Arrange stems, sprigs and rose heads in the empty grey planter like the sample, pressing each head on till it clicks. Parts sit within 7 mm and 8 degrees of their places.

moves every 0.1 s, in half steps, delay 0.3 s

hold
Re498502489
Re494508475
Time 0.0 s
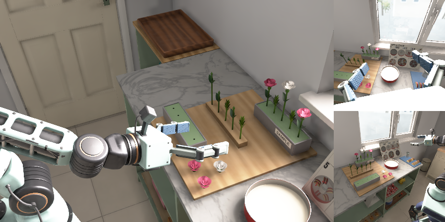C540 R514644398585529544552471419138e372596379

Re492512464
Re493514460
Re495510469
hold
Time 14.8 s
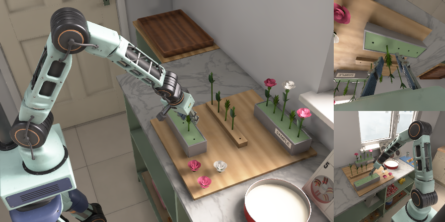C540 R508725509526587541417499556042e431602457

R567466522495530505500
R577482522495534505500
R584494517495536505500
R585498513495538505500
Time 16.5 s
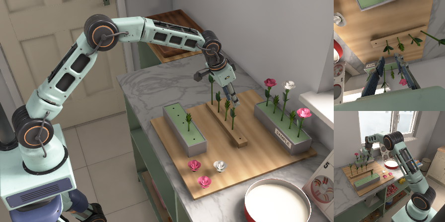C540 R549711518534593513464500593037e444619487

R518542503
R515542507
R513532506
R508520503
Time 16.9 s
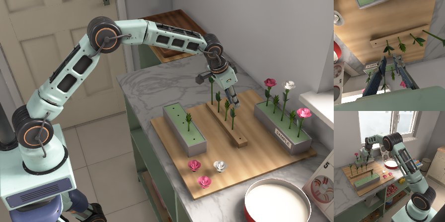C540 R551714517534593513464500593024e446621487

R502510502
hold
R500500500
R500500500500500500483
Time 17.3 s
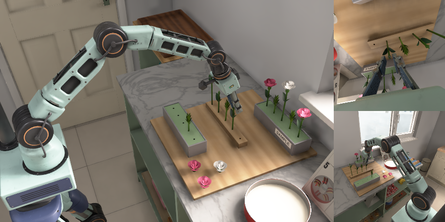C540 R554721518534593513464500593025e450626488

hold
hold
hold
hold
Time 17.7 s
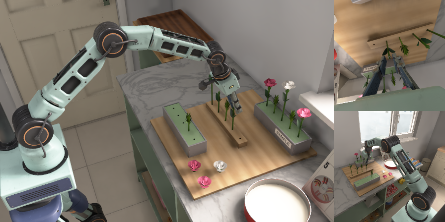C540 R554722519534593513464500593021e450626488

hold
R500500500500500500497
hold
hold
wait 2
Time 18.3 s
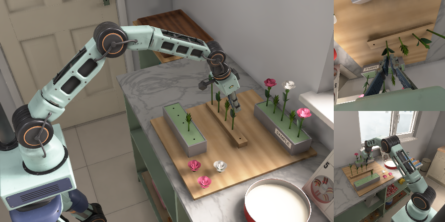C540 R554722519534593513463500593008e450626488

R500476500
R496452497
R479436490
R459436479502500500500
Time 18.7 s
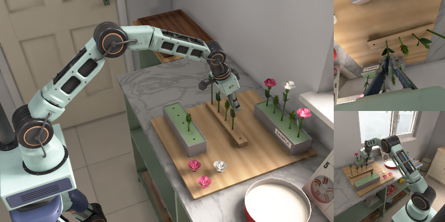C540 R554722519534593513463500593008e450626488

R437452467
R424470458
R418480457500500502500
R417480455502500502500
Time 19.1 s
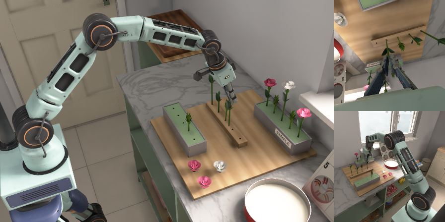C540 R547708515534593514464499593008e444618485

R417484453
R419486453
R428490461
R440492469499500504500
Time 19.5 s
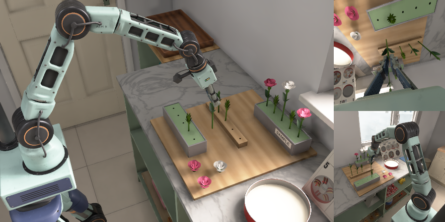C540 R529703506534593515464498593008e429604478

R465496482
R487500492
hold
R500500500
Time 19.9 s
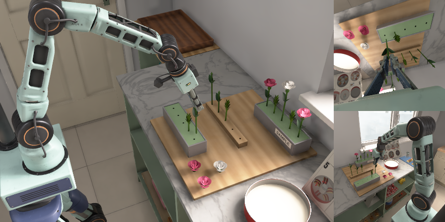C540 R515701498534593515464498593008e416596470

hold
hold
hold
R500512498
R500522498
